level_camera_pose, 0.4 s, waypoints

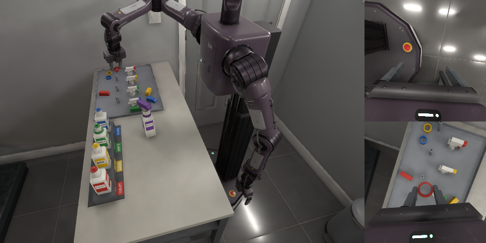R -393 585 1079, -20 95 25, 79 0 62, 40. L 365 1180 585, 1 100 1, 27 0 -96, 110. Base. Camera 1625, 0 69 72, 100 0 0
R402646520480595525579500562040 L591795396501600501527500404110 B500500500

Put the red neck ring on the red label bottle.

R397637485475595519562500578001
